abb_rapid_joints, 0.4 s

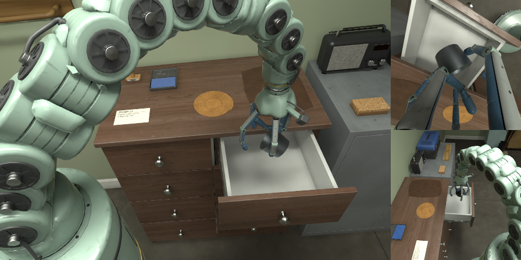R joints 29 18 -10 16 14 20 -127, 566 -161 1022, 5 -1 -100, -31 95 -3, 112, tips 0 42 112, 37 -12 196, 42 58 191, -42 58 191, -37 -12 196. Torso joints 276. Camera 79 -390 1624, 46 51 -72, 68 -73 -8
MoveAbsJ [29.3,18.2,-10.4,15.5,13.8,19.8,-127.0], vmax, fine, tool0;
g_MoveTo 111.6;
Set_thumb [0.0,42.0,112.1];
Set_index [36.8,-12.0,196.4];
Set_middle [42.3,58.2,191.4];
Set_ring [-42.3,58.2,191.4];
Set_little [-36.9,-12.0,196.4];
Set_torso [275.7];

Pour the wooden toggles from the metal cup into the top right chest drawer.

MoveAbsJ [29.4,18.1,-11.1,15.9,13.2,19.0,-126.2], vmax, fine, tool0;
g_MoveTo 111.7;
Set_thumb [0.0,42.2,112.8];
Set_index [28.1,-9.0,194.8];
Set_middle [42.4,57.8,191.5];
Set_ring [-42.4,57.8,191.5];
Set_little [-28.1,-9.1,194.8];
